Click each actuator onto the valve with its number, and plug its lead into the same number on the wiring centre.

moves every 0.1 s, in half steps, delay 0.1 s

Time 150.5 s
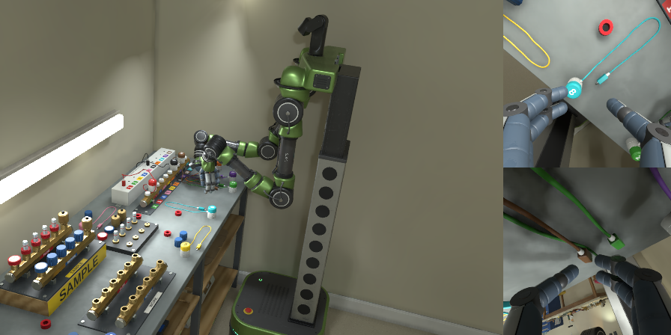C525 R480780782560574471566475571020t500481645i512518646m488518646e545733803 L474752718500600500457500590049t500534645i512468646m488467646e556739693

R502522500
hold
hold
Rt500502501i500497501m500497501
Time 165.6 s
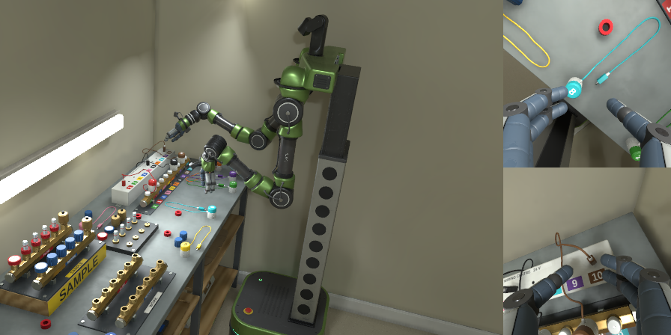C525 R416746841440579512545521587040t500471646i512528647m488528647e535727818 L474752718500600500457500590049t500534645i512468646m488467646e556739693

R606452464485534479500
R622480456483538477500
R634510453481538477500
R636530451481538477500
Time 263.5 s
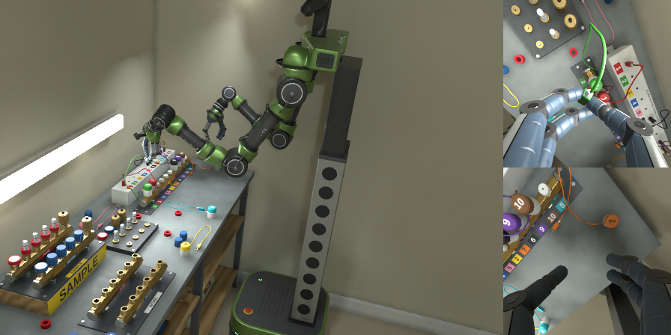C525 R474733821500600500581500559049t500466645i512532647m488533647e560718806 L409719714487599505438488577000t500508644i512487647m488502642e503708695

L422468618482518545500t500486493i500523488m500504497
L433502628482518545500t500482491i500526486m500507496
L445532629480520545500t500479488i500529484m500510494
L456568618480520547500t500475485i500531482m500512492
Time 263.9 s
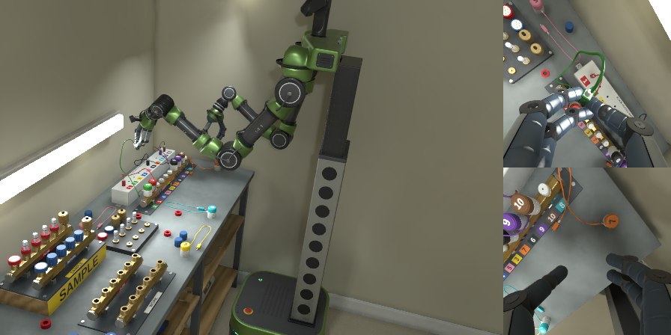C525 R474733821500600500581500559049t500466645i512532647m488533647e560718806 L395712730465594498449483585000t500508644i512487647m488502642e499704703

L467596604482520547500t500473483i500534480m500514491
L478624579482520547500t500470480i500537477m500516489
L487640555482520545500
L493646526482518543500t500471481
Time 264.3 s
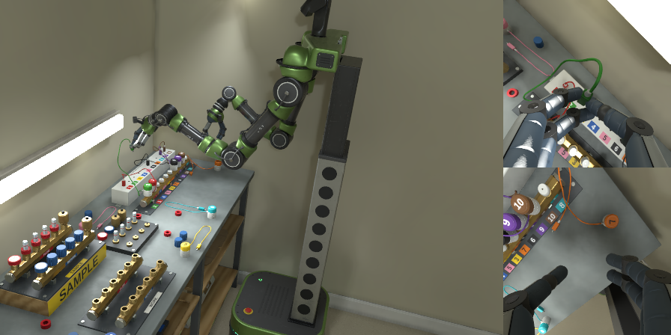C525 R474733821500600500581500559049t500466645i512532647m488533647e560718806 L388724747443582493463482591000t500507643i512487647m488504641e505707708

L496642504484516539500
L497624488489512529500
L499604480
L499584478t500476486i500534480m500511493
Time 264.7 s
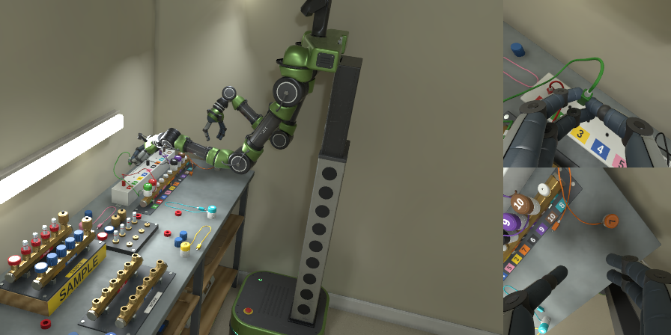C525 R474733821500600500581500559049t500466645i512532647m488533647e560718806 L386745750427568493475484596000t500506643i512487647m488505640e512711707

L499568480t500481490i500530483m500507496
L501546486t500482490i500521491m500503498
L502524492t500485493i500517493m500501500
hold
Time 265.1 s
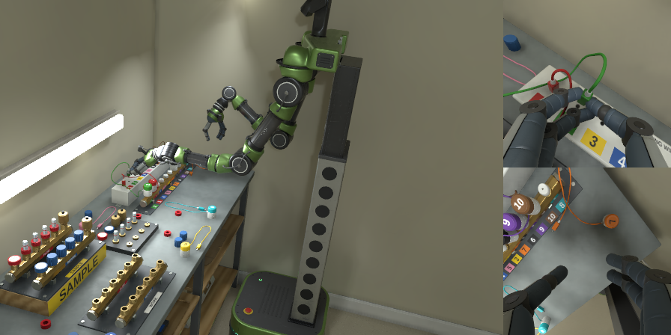C525 R474733821500600500581500559049t500466645i512532647m488533647e560718806 L385757747425565493477484596000t500507643i512487647m488504641e513711706

hold
hold
hold
L504506500504500500500
L508512498506500500500
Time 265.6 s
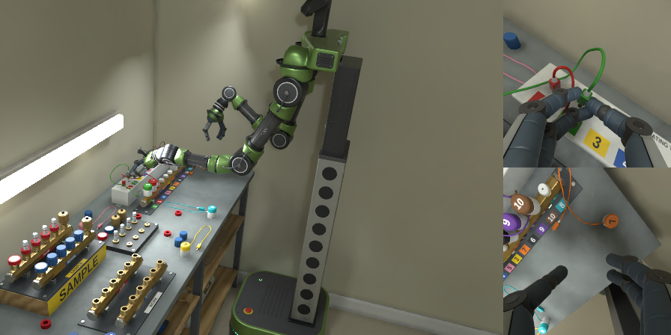C525 R474733821500600500581500559049t500466645i512532647m488533647e560718806 L385758747425565493477484596000t500506644i512485648m488502642e513711706

L508518498
L506518498
L502518500
L500518500
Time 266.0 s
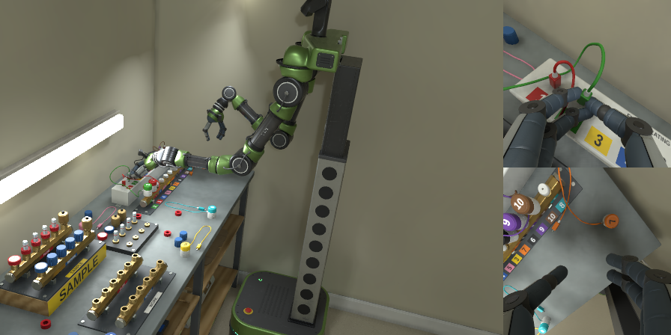C525 R474733821500600500581500559049t500466645i512532647m488533647e560718806 L386761747425566495477482596000t500506644i512485648m488502642e513712706

L500514500
Lt500482489i500522490m500506496
Lt500478487i500525489m500509495
Lt500475484i500528486m500512493
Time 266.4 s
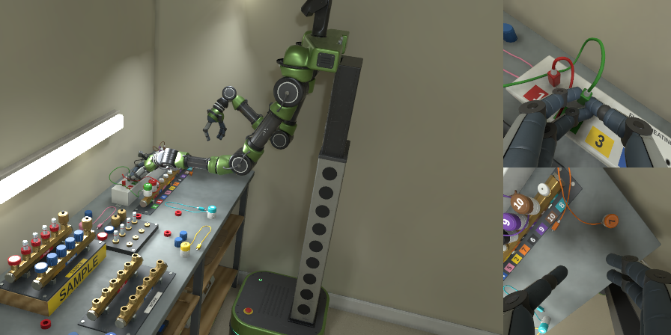C525 R474733821500600500581500559049t500466645i512532647m488533647e560718806 L386762747424565495477481596000t500506643i512485648m488502642e512711706

L502506498t500473482i500531484m500514492
Lt500471479i500534482m500516490
Lt500470478i500536481m500517489
Li500536480m500516489
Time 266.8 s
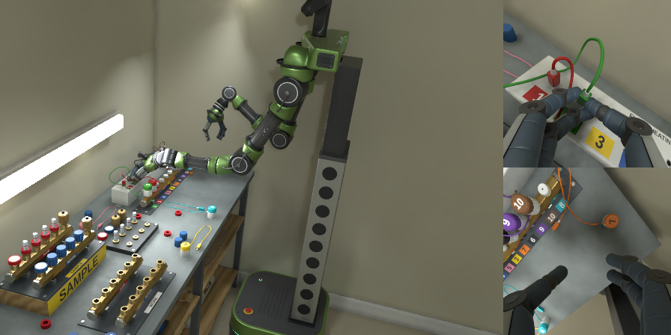C525 R474733821500600500581500559049t500466645i512532647m488533647e560718806 L386762747424565495477481596000t500504642i512485648m488504641e512711706

hold
L502506498
hold
L500510500
L500516500
L502520498
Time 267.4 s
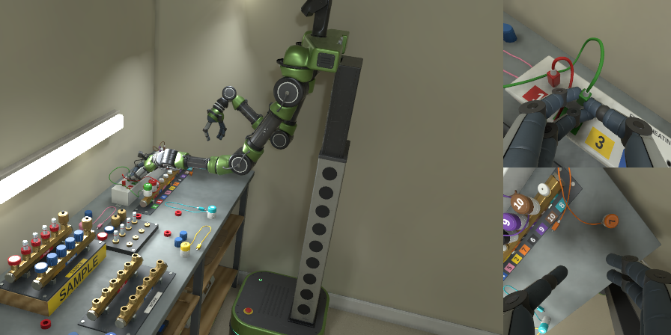C525 R474733821500600500581500559049t500466645i512532647m488533647e560718806 L385762747424565495477481596000t500504642i512485648m488505641e512711706

L502524498
hold
L504524498
hold
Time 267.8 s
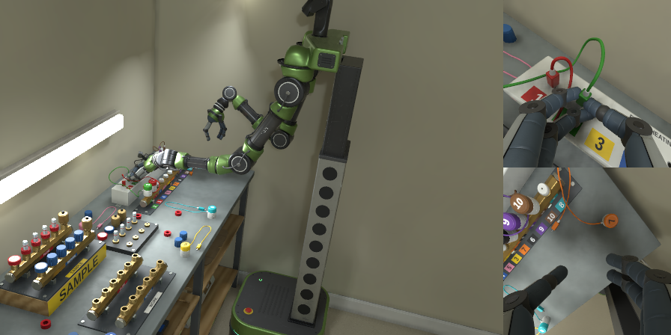C525 R475733821500600500581500559049t500466645i512532647m488533647e560718806 L385763747424564495477481596000t500504642i512485648m488505641e511711707

hold
hold
hold
hold
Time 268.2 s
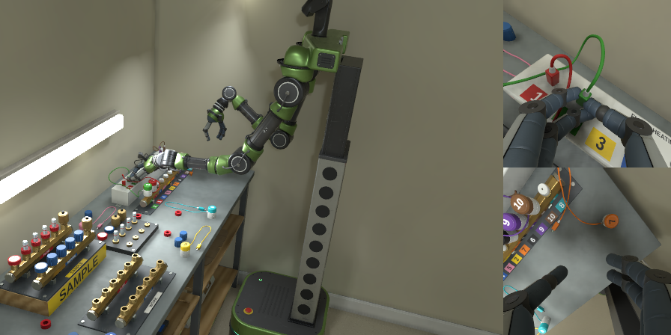C525 R474733821500600500581500559049t500466645i512532647m488533647e560718806 L385764747424565495477481596000t500504642i512485648m488505641e511711707

hold
L502508498t500471479i500535481m500515490
L502500498500500500500t500480487i500527486m500506495
L502498498t500499499i500510495m500490503
Lt500514504i500498499m500478506
Lt500517504i500496499m500479506
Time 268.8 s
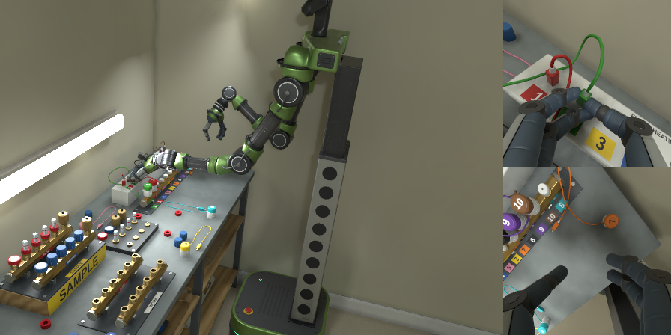C525 R474733821500600500581500559049t500466645i512532647m488533647e560718806 L385764747424565494477481596000t500505642i512484647m488502641e512711707

L502498496t500518504m500481505
L502498494t500508501i500498499m500480505
L502496492t500501500m500480505
L500496492m500481505
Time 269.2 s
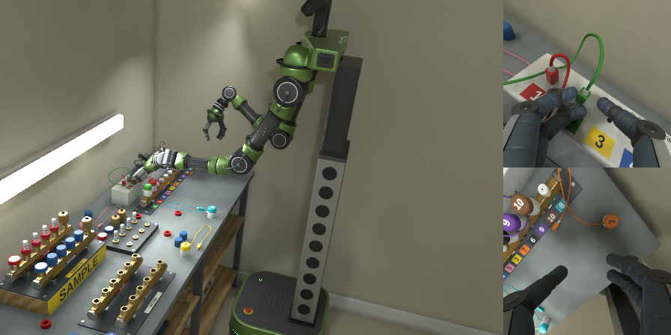C525 R474733821500600500581500559049t500466645i512532647m488533647e560718806 L386764748424565495477481596020t500522646i512480647m488491643e512711706

L504498494i500501500m500485504
hold
hold
hold
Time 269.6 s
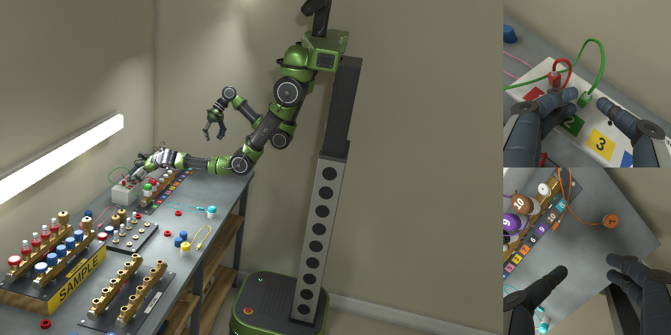C525 R474733821500600500581500559049t500466645i512532647m488533647e560718806 L385762747424564495477481596024t500521645i512480646m488479647e512711706

Lm500492502
Lm500493502
Lm500494502
R502502500 L506500496
R507518510504502502500 L514482499m500495502
R511538521506502504500 L524458503
R518564537510504507500 L534432508m500498501
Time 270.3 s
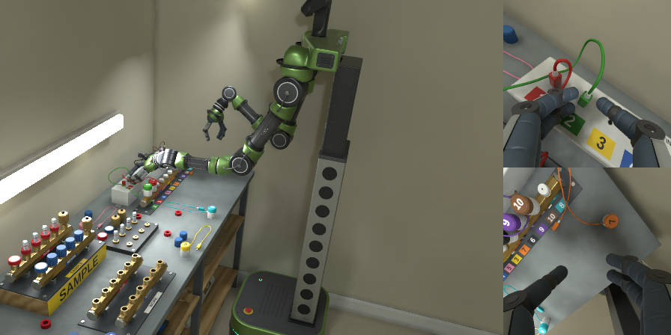C525 R474733821500600500581500559049t500466645i512532647m488533647e561719806 L386762747424565494477481596025t500521645i512481646m488477648e513712706

R525584549513506509500 L543414510t500505500i500495500m500500498
R529598557515508511500 L550404507502498498500t500513500i500487500m500493498
R531606560517510511500 L556400499506498496500t500513500i500487500
R529606561517508511500 L567404476510498491500
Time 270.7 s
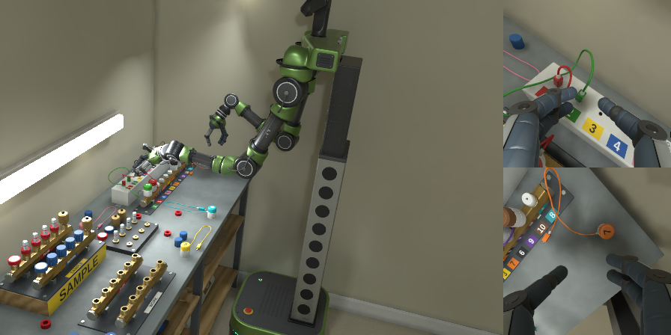C525 R477745828496600506583500556049t500466645i512532647m488533647e569720804 L391751748424565495477481596033t500525646i512477646m488474647e519714705

R529602559517508509500 L577418448511498487500
R525586551515506509500 L588440417513498485500
R520568539512506507500 L593460395515500485500
R513542523 L592480379515500485500
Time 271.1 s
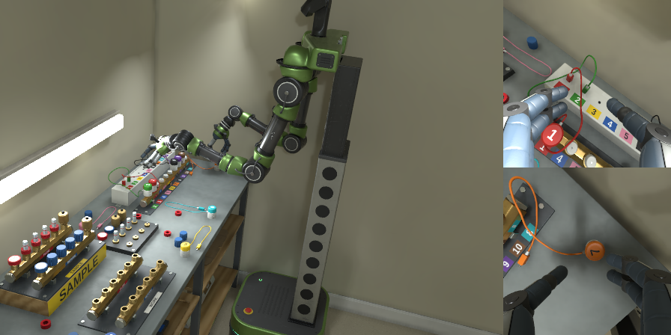C525 R481761837491599514585500553049t500466645i512532647m488533647e577720801 L402738743428569498475477594050t500534646i512468646m488467647e528717701

R509522512 L589494371515500485500
L587502367513498485500
L587508365513498485500
L585510365513498485500
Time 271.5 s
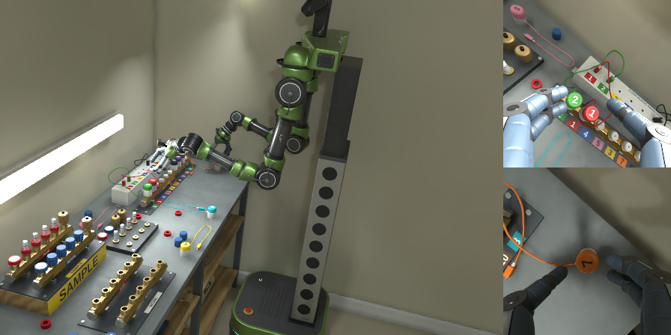C525 R482766841489598518586500551049t500466645i512532647m488533647e579720800 L416736724433575504473472592050t500534646i512467646m488467647e541720695

L585510367515500485500
L585506369515500485500
L585502373513498487500
L574498390511498487500
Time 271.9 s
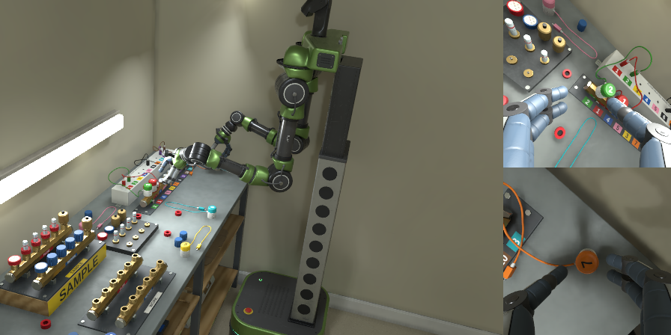C525 R482766841489598518586500551049t500466645i512532647m488533647e579720800 L429737704439579509470467589050t500534646i512467646m488467647e551720693

L561498413509498489500
L539496444
L522498469
hold
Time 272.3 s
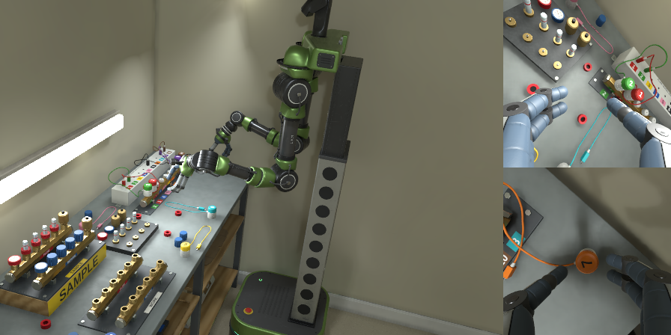C525 R482766841489598518586500551049t500466645i512532647m488533647e579720800 L440737689444582514468463587050t500534646i512467646m488467647e555720695

hold
hold
hold
R500516500
R500532500
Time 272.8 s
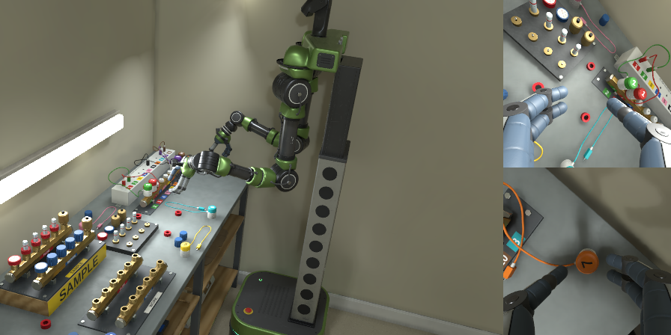C525 R482766841489598518586500551049t500466645i512532647m488533647e579720800 L441737688444582514467463587050t500534646i512467646m488467647e555720695

R500546500
R500548500
R500546500
R502538500
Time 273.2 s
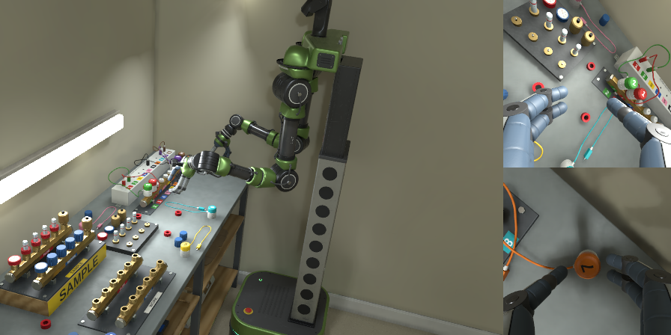C525 R482772841489598518586500551049t500466645i512532647m488533647e579720800 L441737688444582514467463587050t500534646i512467646m488467647e555720695

R502526500
hold
hold
Rt500504500i500495500m500496500
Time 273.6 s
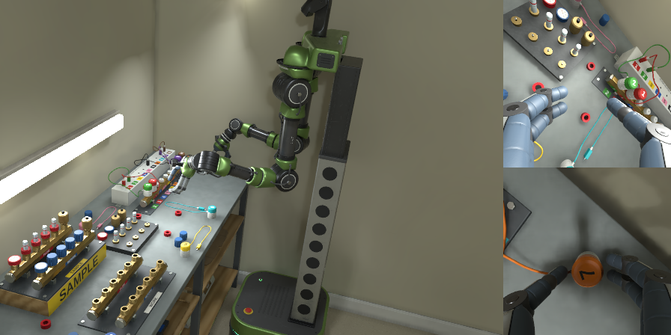C525 R482777841489598518586500551049t500466645i512532647m488533647e579720800 L441737688444582514467463587050t500534646i512467646m488467647e555720695

Rt500512500i500487500m500488500
Rt500512500m500488500
Rt500504499i500496499m500497499
Rt500516494i500487495m500488496
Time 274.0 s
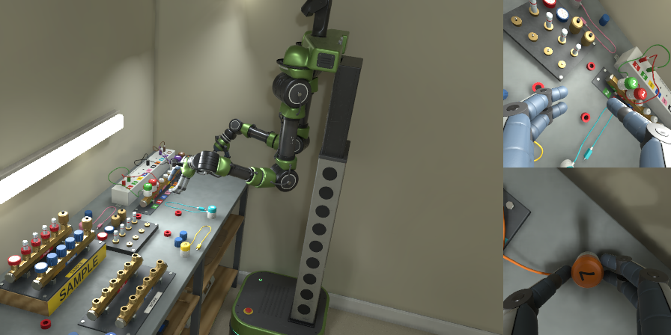C525 R482777841489598518586500551032t500475646i512524647m488524647e579720799 L441737688444582514467463587050t500534646i512467646m488467647e555720695

Rt500530486i500476490m500478491
Rt500537480i500469487m500471488
Ri500469486m500471487
Rt500535481i500468486m500469487
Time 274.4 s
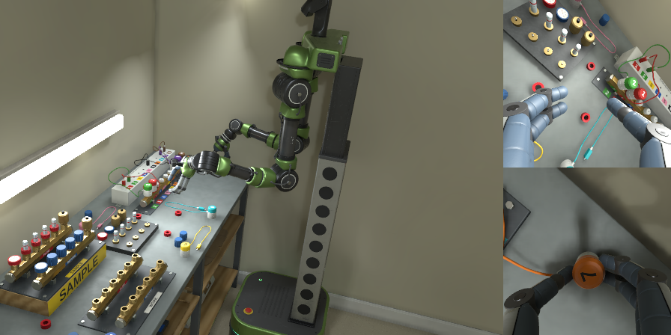C525 R482777841489598518586500551028t500478644i512523646m488523646e579720799 L441737688444582514467463587050t500534646i512467646m488467647e555720695

Ri500467485
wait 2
R502474500
R500444500502502500500
R500408496508504504500
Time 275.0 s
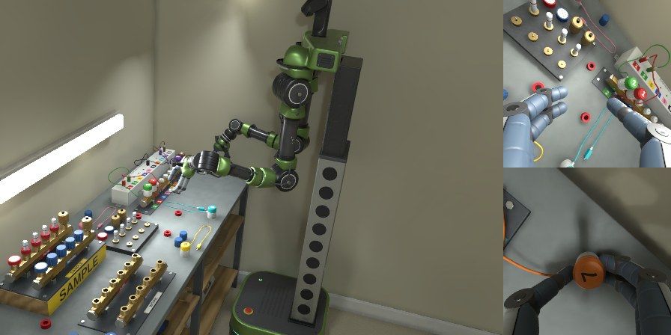C525 R482776841489598518586500551027t500478643i512523646m488523646e579720799 L441737688444582514467463587050t500534646i512467646m488467647e555720695

R500382492514508505500
R497364482519510509500
R497354472523514511500
R494352458523514511500
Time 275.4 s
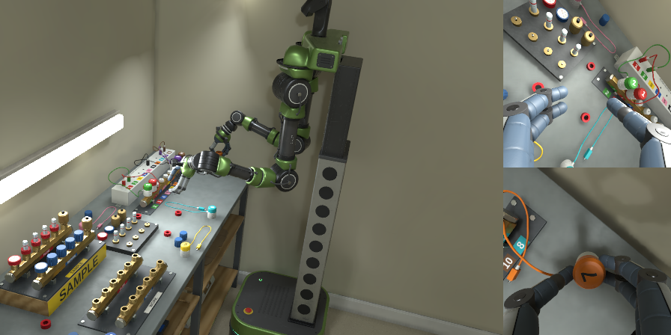C525 R482761840488596524587499549027t500478643i512523646m488523646e581720799 L441737688444582514467463587050t500534646i512467646m488467647e555720695

R491354448525516511500
R493360436525514511500
R494364426525516513500
R497370414525514513500
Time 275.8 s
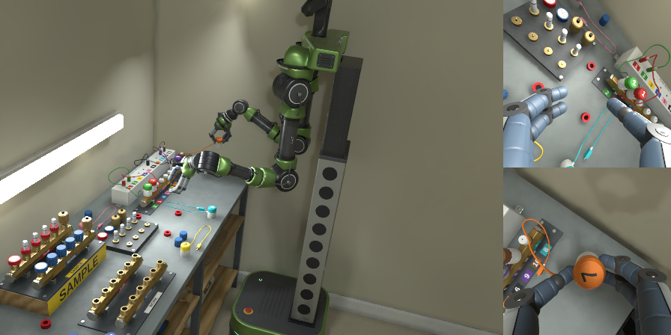C525 R480739833485592537591498542027t500478643i512523646m488523646e582720799 L441737688444582514467463587050t500534646i512467646m488467647e555720695

R499376404525516513500
R503384396525516511500
R506392388525516511500
R510398381525514511500
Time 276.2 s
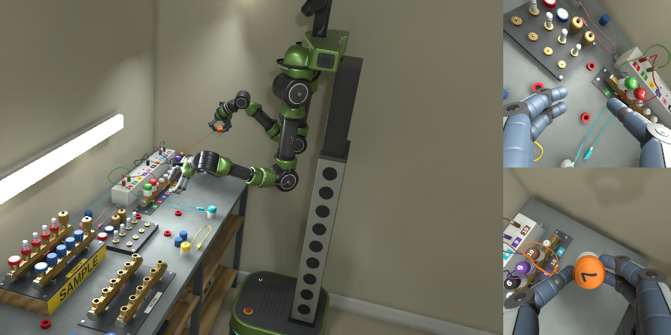C525 R479719820482585550594499534027t500478643i512523646m488523646e577720800 L441737688444582514467463587050t500534646i512467646m488467647e555720695

R514404377525514513500
R517410373525514513500
R519414371525516513500
R521416369523516511500
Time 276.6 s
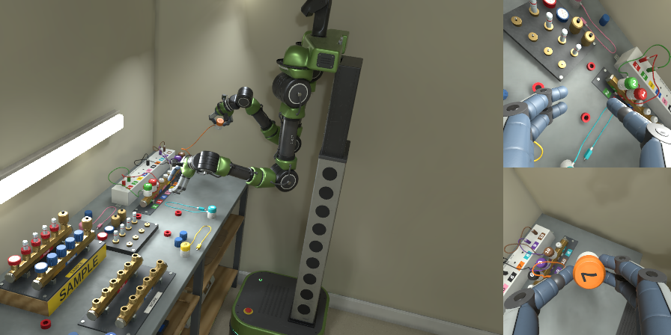C525 R481704802482576562596501527027t500478643i512523646m488523646e567720796 L441737687444582514467463587050t500534646i512467646m488467647e555720695

R521414371523516511500
R521412375525516511500
R520412381525514511500
R517420401520512509500
